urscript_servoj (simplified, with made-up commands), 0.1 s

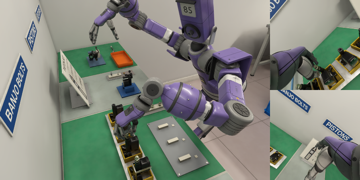R joints 154 27 -71 74 -101 103 -136, 586 -121 1182, 0 0 -100, 100 0 0, 96, tips 15 -12 123, 21 106 124, 4 106 125, -13 107 122. L joints 121 56 -68 96 63 -80 29, 624 284 943, 3 13 -99, -99 10 -2, 22, tips 15 -29 124, 24 -66 126, 6 -65 125, -10 -40 61. Torso joints 281. Base. Camera 733 726 1491, -26 -76 -59, -94 35 -4
right: servoj([2.6947, 0.4783, -1.2326, 1.2939, -1.7704, 1.7959, -2.3700])
right: rq_move(0)
right: set_thumb([0.015, -0.012, 0.123])
right: set_index([0.021, 0.106, 0.124])
right: set_middle([0.004, 0.106, 0.125])
right: set_ring([-0.013, 0.107, 0.122])
left: servoj([2.1103, 0.9777, -1.1786, 1.6819, 1.1082, -1.3951, 0.5100])
left: rq_move(198)
left: set_thumb([0.015, -0.029, 0.124])
left: set_index([0.024, -0.066, 0.126])
left: set_middle([0.006, -0.065, 0.125])
left: set_ring([-0.010, -0.040, 0.061])
set_torso([0.281])
set_base([0.000, 0.000, 0.0000])

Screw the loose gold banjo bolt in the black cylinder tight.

right: servoj([2.6955, 0.4785, -1.2322, 1.2931, -1.7702, 1.7960, -2.3708])
left: servoj([2.1581, 0.8576, -1.2447, 1.6577, 0.9212, -1.6758, 1.0464])
left: set_middle([0.006, -0.066, 0.126])
left: set_ring([-0.010, -0.040, 0.065])
